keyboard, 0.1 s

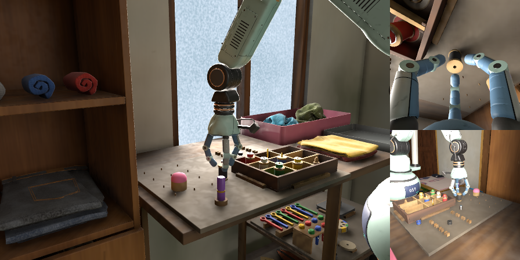R 78 304 873, -1 100 1, -83 0 -55, 39, tips 0 -27 146, 24 14 147, -24 14 146. Base. Camera 366, 0 23 97, 100 2 0

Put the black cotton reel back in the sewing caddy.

> f1
